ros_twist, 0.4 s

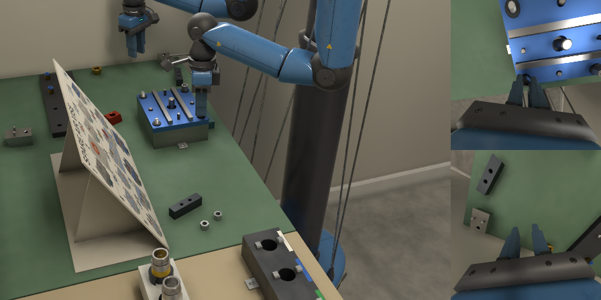R 293 -400 952, 0 0 -100, 87 50 0, 27. L 262 -11 950, 0 0 -100, -46 -89 0, 16. Base. Camera 829 1117 1711, -41 -71 -58, -88 47 4

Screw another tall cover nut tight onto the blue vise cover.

right_twist: {linear: {x: 0.000, y: 0.000, z: 0.000}, angular: {x: 0.00, y: 0.00, z: 0.00}}
right_gripper: {position: 0.027}
left_twist: {linear: {x: -0.001, y: 0.000, z: 0.000}, angular: {x: 0.00, y: 0.00, z: 0.00}}
left_gripper: {position: 0.027}
cmd_vel: {linear: {x: 0.000, y: 0.000}, angular: {z: 0.000}}
